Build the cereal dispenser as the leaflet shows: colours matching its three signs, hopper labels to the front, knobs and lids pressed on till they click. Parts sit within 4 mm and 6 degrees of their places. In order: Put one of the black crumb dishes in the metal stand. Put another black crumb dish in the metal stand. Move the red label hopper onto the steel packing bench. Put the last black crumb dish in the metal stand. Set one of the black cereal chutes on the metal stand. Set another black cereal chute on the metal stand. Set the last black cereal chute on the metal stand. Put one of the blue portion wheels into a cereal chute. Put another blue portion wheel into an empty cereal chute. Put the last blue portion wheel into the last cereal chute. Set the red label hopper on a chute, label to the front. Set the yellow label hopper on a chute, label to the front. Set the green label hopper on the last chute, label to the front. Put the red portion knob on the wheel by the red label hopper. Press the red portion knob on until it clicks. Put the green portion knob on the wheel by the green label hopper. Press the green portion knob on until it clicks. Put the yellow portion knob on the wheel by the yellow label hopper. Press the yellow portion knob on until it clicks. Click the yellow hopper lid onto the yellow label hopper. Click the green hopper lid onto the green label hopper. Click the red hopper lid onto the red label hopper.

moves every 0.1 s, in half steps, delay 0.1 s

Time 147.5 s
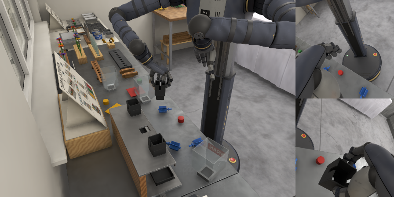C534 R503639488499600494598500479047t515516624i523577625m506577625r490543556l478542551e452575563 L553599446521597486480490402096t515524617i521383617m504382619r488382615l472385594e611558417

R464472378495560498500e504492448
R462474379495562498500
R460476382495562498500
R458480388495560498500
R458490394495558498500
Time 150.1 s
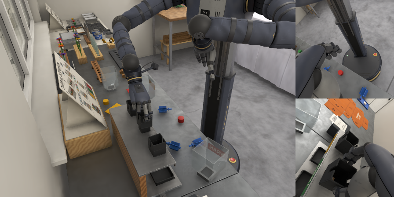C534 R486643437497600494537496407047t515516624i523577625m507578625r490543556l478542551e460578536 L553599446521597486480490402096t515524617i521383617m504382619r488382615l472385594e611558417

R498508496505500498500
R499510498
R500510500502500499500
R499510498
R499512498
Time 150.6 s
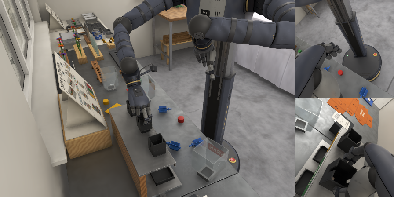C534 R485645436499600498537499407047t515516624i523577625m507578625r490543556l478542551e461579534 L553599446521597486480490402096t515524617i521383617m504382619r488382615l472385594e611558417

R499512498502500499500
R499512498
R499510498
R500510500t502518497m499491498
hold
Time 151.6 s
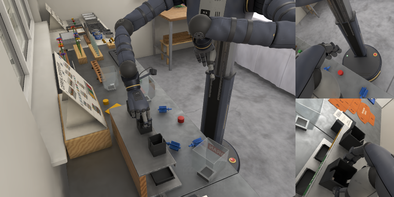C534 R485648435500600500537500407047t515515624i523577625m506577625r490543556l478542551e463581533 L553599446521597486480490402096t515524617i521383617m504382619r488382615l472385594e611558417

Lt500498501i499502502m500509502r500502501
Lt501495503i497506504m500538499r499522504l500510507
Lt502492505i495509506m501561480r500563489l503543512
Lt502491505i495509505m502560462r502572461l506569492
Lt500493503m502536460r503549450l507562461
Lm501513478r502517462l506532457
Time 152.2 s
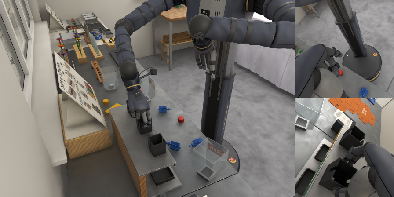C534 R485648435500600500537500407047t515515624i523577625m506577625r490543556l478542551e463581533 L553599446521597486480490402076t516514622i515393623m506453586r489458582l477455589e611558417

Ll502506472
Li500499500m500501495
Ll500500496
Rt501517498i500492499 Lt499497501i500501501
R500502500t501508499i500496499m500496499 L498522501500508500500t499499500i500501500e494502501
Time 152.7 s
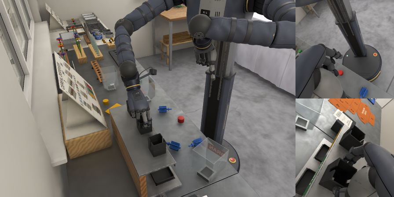C534 R485648435500600500537500407047t515515624i523577625m506577625r490543556l478542551e463581533 L553599446521597486480490402072t515512623i515395624m506457575r490460567l479461560e611558417

Rt500499500i500501500m500501500 L494556501501518497500e479504502
R500500500t500499500i500502500m500502500 L490590502500528496500t500501500e466516506
Rt500498500i500503500m500503500 L486614502500538496500i500496499e451536513
Rt500497500i500504500m500504500 L485628505502544495500e445554520
Rt500492500i500508500m500508500r500498502l500499502 L485630505502546495500e441558526
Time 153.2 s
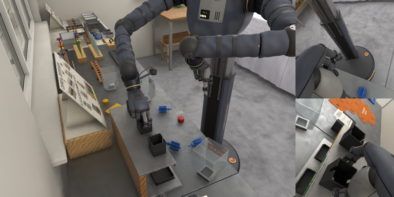C534 R485648435500600500537500407053t515512624i524581625m506581625r490543556l478542551e463581533 L550624446520596482454493412070t515512623i515397625m506457575r490460567l479461560e601565419

R500482500t500491500i500509500m500509500r500499504l500499503e492484501 L486630504502548495500e442558532
R501452502r500498507l501498506 L486630504502548495500e440558537
R500436520500506500500t500497500i500503500l500500504 L488630503501548493500e439558544
R497442549500512500500r500500504l500500502 L488630503501546493500e437556551
R496458580500518500500r500500502l500500502 L489626505499542494500
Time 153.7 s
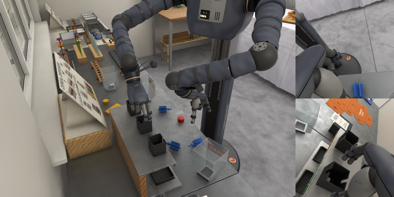C534 R485637440500600500533500406071t515504624i524590625m506589625r490541563l478540556e457574538 L547660446517596476420499440071t515512623i515396624m506457575r490460567l479461560e584581431

R496474602500520500500r500500502 L489620505500538496500
R498488601500518500500 L493604505501528497500
R499496583502514499500r500500502l501500502 L496584502500516500500
R503500551502508499500r500499501 L499554498
R502500519 L501522497
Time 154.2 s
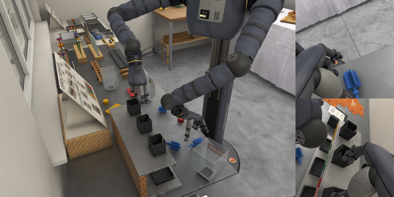C534 R484634462499600499520499402071t515504624i524590625m506590625r490541566l479540559e451572560 L545684447515595473409502458071t515512623i515396624m506457575r490460567l479461560e575594445

Rl500499501
hold
hold
R501500502
hold
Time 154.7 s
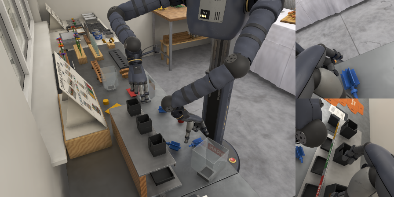C534 R484634463499600500520500402071t515504624i524590625m506590625r490540566l478539560e451572560 L545685447514595473409502458071t515512623i515396624m506457575r490460567l479461560e575594445

R503502501 L503498501
hold
hold
hold
L499504503i500501500
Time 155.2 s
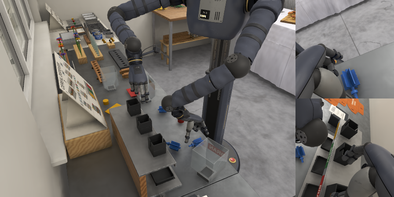C534 R484634463499600500520500402071t515504624i524590625m506590625r490540566l478539560e451572560 L545685447514595473409501458071t515512623i515396624m506457575r490460567l479461560e575594445

L499528503499500498500t500496501i500505501
L496550502i500505501
L496548502t500495501i500503500
L498534501t500494500i500499499
L502518499t500494500
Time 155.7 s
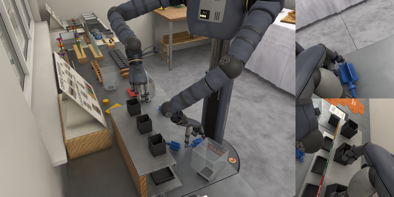C534 R484634463499600500520500402071t515504624i524590625m506590625r490540566l478539560e451572560 L545694447515595472409502458059t515506624i515407627m506457575r490460567l479461560e571600454

Lt500495500i500496498
Lt500499500i500495498
Lt500494501i500497499m500500499r500499499l500500499
Lt500489502i500504501m500500497r500500497l501500497
Lt500485501i500509501
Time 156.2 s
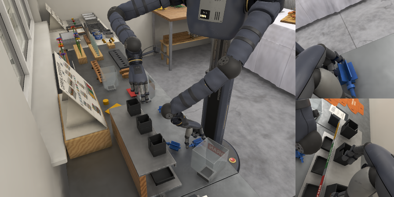C534 R484634463499600500520500402071t515504624i524590625m506590625r490540566l478539560e451572560 L545695447515595472409502458055t515501625i515406627m506457573r490460565l479461559e571600454

Lm500500497r500500497l501499497
Li500510501m500500497r500500497l501500497
Li500512501m500500497r500500497
L500496500t501488500m500500497r500500497l500500498
L498474501501496502500m500500497r500500497l500500498
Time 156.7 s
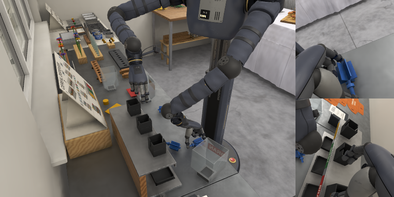C534 R484634463499600500520500402071t515504624i524590625m506590625r490540566l478539560e451572560 L545695447515595472409502458052t515499625i515407627m506457569r490460561l479461555e572600454

L497448497500490504500
L491430489500472509500m500500497r500499497l500499498
L483424481499454513500
L475428474498444516500m500500497
L471438473496440517500m500499498r500499499l500499499
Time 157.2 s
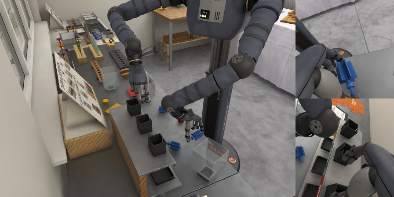C534 R484634463499600500520500402071t515504624i524590625m506590625r490540566l478539560e451572560 L541678444514596476426493433052t515498625i515407627m506456565r490459557l478460552e580591439

L471446473498438516500
L471450473498440516500e540490472
L469450470498440516500t500487500m500499499r499499499l500499499
L469452470498440516500
L471452469498440516500
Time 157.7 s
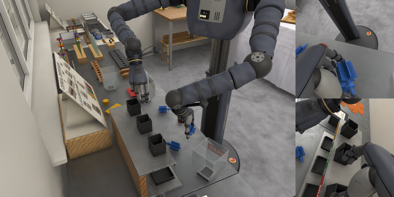C534 R484634463499600500520500402071t515504624i524590625m506590625r490540566l478539560e451572560 L533664436512597481476484404053t515498624i515407627m506455563r490458556l478458551e590587431

L470454472498440516500
L470454472500438515500
L470456472499440513500
L470456472499440513500
L470454472501438513500e535484485
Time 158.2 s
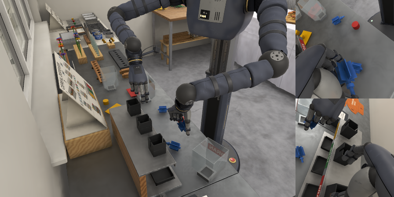C534 R484634463499600500520500402071t515504624i524590625m506590625r490540566l478539560e451572560 L524651429508599486533484407053t515498624i515407627m506455562r490458556l478458551e600585427

L470454472500438511500
L469454470500440511500
L470458472502440510500
L469458470502438510500
L469460470502438510500
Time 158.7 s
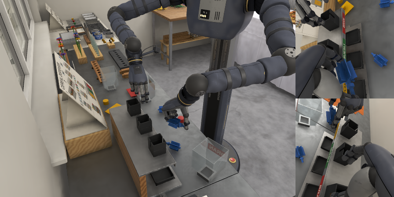C534 R484634463499600500520500402071t515504624i524590625m506590625r490540566l478539560e451572560 L516640421505599491580490440053t515498624i515407627m506455562r490458556l478458551e607581424

L467462469502438510500
L466468467501438508500
L466474467503438507500e499486494
L466480467503438507500t499488501i501512502r500499500
L466486467503438507500
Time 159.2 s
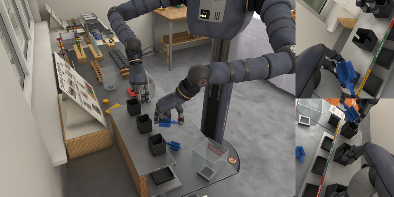C534 R484634463499600500520500402071t515504624i524590625m506590625r490540566l478539560e451572560 L507632412502600495600498493053t515498624i515406627m506455562r490458556l478458551e608579422

L467498469505440507500
L473510473504444505500
L481528482503456503500
L491538489502472504500
L496528495501486502500t502487501
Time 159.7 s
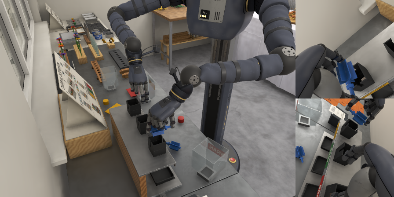C534 R484634463499600500520500402071t515504624i524590625m506590625r490540566l478539560e451572560 L500636406499600499593501536053t513499625i515407627m506455562r490457556l478458551e603582425

hold
hold
hold
L501500502
L501504502498500501500
L500510500
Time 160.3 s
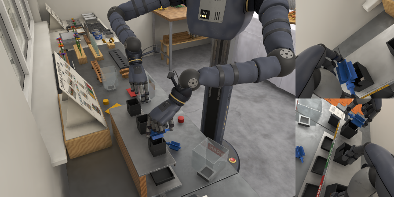C534 R484634463499600500520500402071t515504624i524590625m506590625r490540566l478539560e451572560 L500637406499600499592502538053t515499625i515407627m506455562r490457556l478458551e603583425

L500512500
L500510500
L501510502
L500512500
L500512500
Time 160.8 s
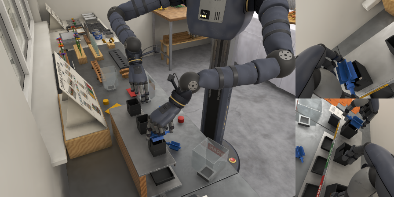C534 R484634463499600500520500402071t515504624i524590625m506590625r490540566l478539560e451572560 L500640406498600498592502538053t515499625i515407627m506455562r490457556l478458551e603585426

L500512500
L500510500
L501510502
L501512502
L500512500
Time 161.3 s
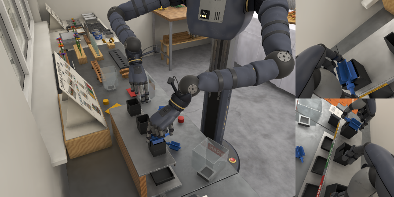C534 R484634463499600500520500402071t515504624i524590625m506590625r490540566l478539560e451572560 L500643406498600499592502538053t515499625i515407627m506455562r490457556l478458551e603586427

L500510500
L500510500
L500512500
L500512500
L500510500
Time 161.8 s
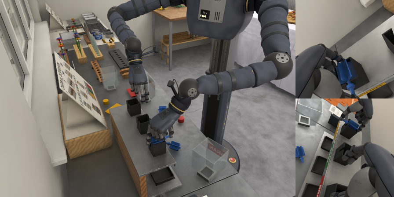C534 R484634463499600500520500402071t515504624i524590625m506590625r490540566l478539560e451572560 L500647406498600499592502538053t515499625i515407627m506455562r490457556l478458551e602587427

L500510500
L500512500
L501512502
L501512502
L501512502
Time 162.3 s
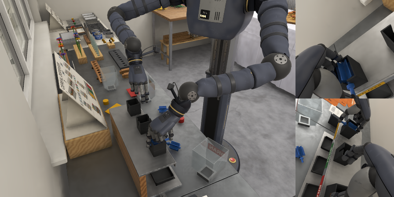C534 R484634463499600500520500402071t515504624i524590625m506590625r490540566l478539560e451572560 L500650405498600498592502538053t515499625i515407627m506455562r490457556l478458551e602588428

L503510501
Lt502487500i500511501
hold
hold
Li501513501
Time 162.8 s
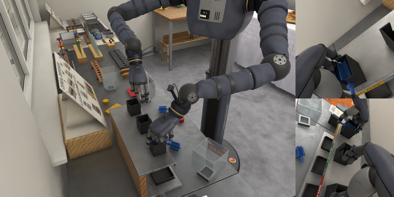C534 R484634463499600500520500402071t515504624i524590625m506590625r490540566l478539560e451572560 L500651406498600498592502538053t516498625i515407627m506455562r490457556l478458551e602589429

Ri500501500m500498500 L500502500
Rt500496501i498505501m499486496
Rt500490500i495511500m499463478
Rt500486499i493513499m500459460
Rt500488498i493510498m501471457
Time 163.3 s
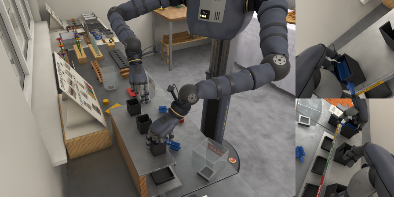C534 R484634463499600500520500402068t515497625i520598626m505562612r490540566l478539560e451572560 L500651405498600499592502538053t516499624i515407627m506455562r490457556l478458551e601589429

Ri496505498m501489471 Lt499487500
hold
Rm500500496
Rt500501500i500502499 Lt500488501i500511502
R508508514500510500500 L500498500t500494501i500505501
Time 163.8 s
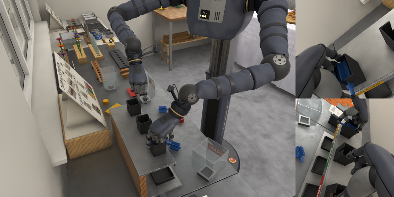C534 R484634463499600500520500402070t515488623i515601625m506543575r490540566l478539560e451572560 L500651405498600498592502538053t515499624i515407627m506455562r490457556l478458551e601589429

R520522535500526500500i500504499 Lt501500500i500501500
R530536554500542500500 L501498502t500501500i500499500
R538544566500554500500 Lt500502500i500497500
R541546569500560500500 Lt500503500i500497499
R539546568498562501500 Lt500507500i500495499m500501503r500501502l500501502
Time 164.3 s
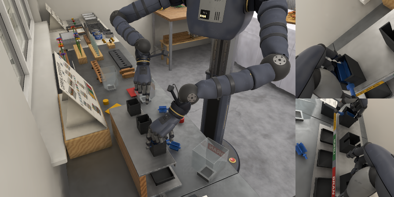C534 R491642475500600500486500401070t515489623i515604624m506544575r490540566l478539560e455583569 L500651406498600498592502538058t515502624i515404627m506455562r490457556l478458551e601589429

R535544565498564501500e532560519 L502480499i500492498m500502507r500501504l500501503
R533544566498564501500 L502450499i500489497m500501508l501502506e511474484
R533544566501562502500 L519432498i500493498m500501507r500501507l501501503
R533546566501562502500 L546436500499498503500i501500500m500500505r500501505
R533548566501562502500 L580452498501496502500t500499500i500503501r500501505l500500502
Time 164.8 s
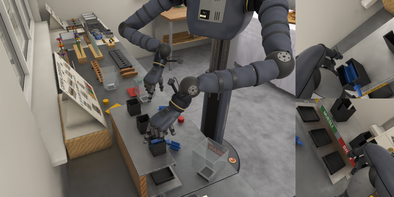C534 R500654493500600499434499425070t515489623i515604624m506544575r490540566l478539560e466600574 L503640405498600498592503538068t515508624i515395624m506457571r490459562l478460556e608584425

R533550566501562502500 L607470495502494499500m500500502r500500502
R532552564500562500500e559556509 L609486494
R532556563500562500500e559552511 L592496495501496497500r500500501l500500502
R527564558500560500500e565548513 L557500497
R522574551500558500500e567544514 L523502499l501500501
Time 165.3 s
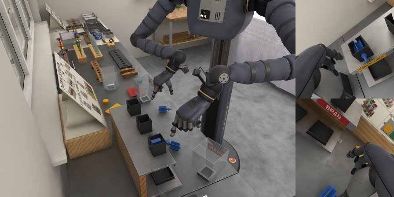C534 R509668510499600499404499473070t515489623i515604624m506544575r490540566l478539560e482615578 L528635404498600498591502542065t515507624i515398625m506457574r490460566l478460558e631580423

R516576537501544502500e555534511 Ll501501501
R508570518501522502500e537522504
R502550505502506499500e517510499
L500500500
hold
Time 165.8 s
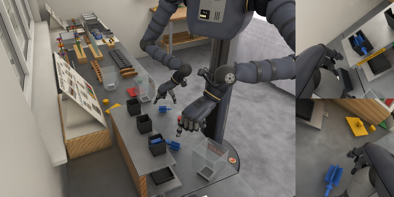C534 R512685517498600500400498499070t515489623i515604624m506544575r490540566l478539560e490620579 L529635404499600498591502542065t515507624i515398625m506457574r490460566l479461560e632580423

R500500500
hold
hold
hold
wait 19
R497526499t500510501i500495501
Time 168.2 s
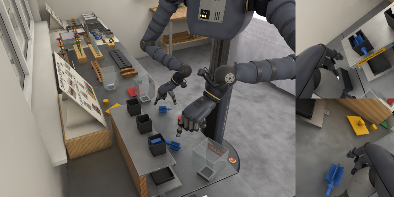C534 R512685517499600500400499499070t515489623i515604624m506544575r490540566l478539560e490620579 L529635404499600499591502542065t515507624i515398625m506457574r490460566l479461560e631580424

R496550500498500501500
R498550501i500495501
R501534502t500507500
R500516500t500507500
Rt500503500i500506498
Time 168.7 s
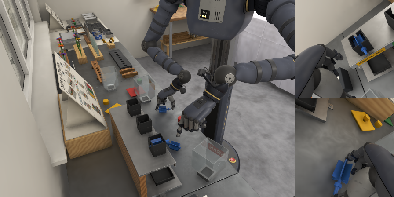C534 R511695517498600500400498499055t515500624i515595627m506544575r490540566l478539560e493621579 L529635404499600498591502542065t515507624i515398625m506457574r490460566l479461560e631580424

Rt500507501i499500500m500500499l500500499
Rt500512501i500493501m500500497r500500497l501500497
Rt500515501i500488502
Rm500500497r500500497l501501497
Rt501514500i501487502m500500497r500500497l501501497
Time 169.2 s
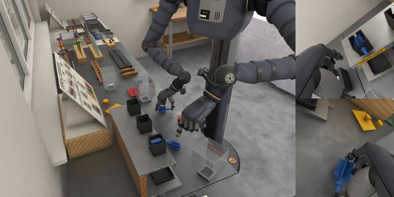C534 R511695517498600499400498499051t515503625i515596627m506544572r490540563l479539557e493621579 L529635404499600499591502542065t515507624i515398625m506457574r490460566l479461560e631580424

Ri501486502m500500497
Rm500500497r500500497l500500498
R500496500m500500497r500500497l500500498
R499476498e488494498
R493448494500496500500m500500497r500501498l500501498e476488500
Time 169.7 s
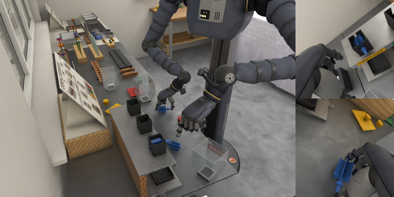C534 R511694517498600499400498499051t515503625i516595627m506544567r490540559l479540553e492621579 L529635404499600499591502542065t515507624i515398625m506457574r490460566l479461560e631580423

R479420481497488499500e457476501
R463402466497480497500m500500497e443466499
R451394454497476497500m500501498r500501499l500501499e439458494
R446394445497476497500e440456487
R446396441495478498500e444456481
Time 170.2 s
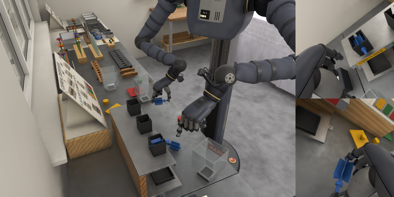C534 R503670509500600497401500484051t515503625i516595627m506544563r490541557l478541552e478612578 L529635404499600498591502542065t515507624i515398625m506457574r490460566l479461560e631580423

R449398437496480500500r499501499e449458474
R450400435497482499500e455458467
R448404431497482499500e459458461
R446410425498486501500e466462452
R444420417502490504500e474466440
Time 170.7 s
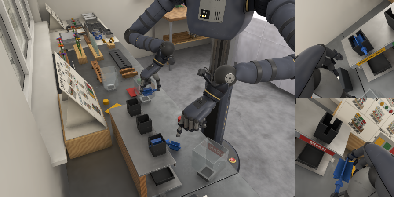C534 R489643491502600494406500466052t515503625i516595627m506545563r490542556l478542551e466601568 L529635404499600498591502542065t515507624i515398625m506457574r490460566l479461560e631580424

R443442409504492505500e484474428
R446468406506496504500e494480426
R459502426506500504500
R475526452504500505500
R489526481
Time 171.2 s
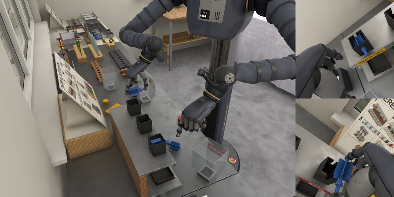C534 R476635469499600499407499462052t515503625i516595627m506545563r490542556l478542551e465597552 L529635404499600499591502542065t515507624i515398625m506457574r490460566l479461560e631580424

hold
hold
hold
hold
R502506499
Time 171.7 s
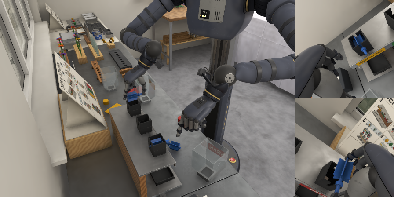C534 R475637468498600499407498462052t515503625i516595627m506545563r490542556l478542551e465597552 L529635404499600498591502542065t515507624i515398625m506457574r490460566l479461560e631580424

R504508500499498498500
R505510502499496498500
R503510503
R501512502
R500512500
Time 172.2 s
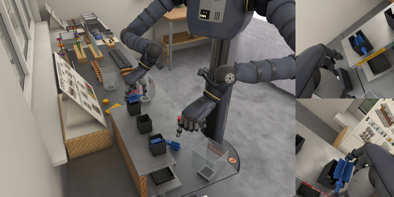C534 R475639468499600499408499461052t515503625i516595627m506545563r490542556l478542551e466598553 L529635404499600498591502542065t515507624i515398625m506457574r490460566l479461560e631580423

R500512500
R500510500
R501510502
R503510501
R500512500
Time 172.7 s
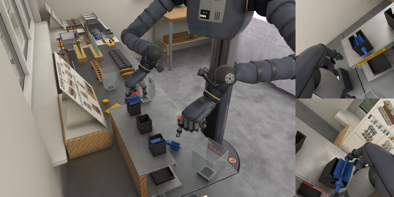C534 R475642468499600499408499461052t515503625i516595627m506545563r490542556l478542551e467599553 L529635404499600499591502542065t515507624i515398625m506457574r490460566l479461560e631580423

R500512500
R500512500
R500510500
R500510500
R500510500
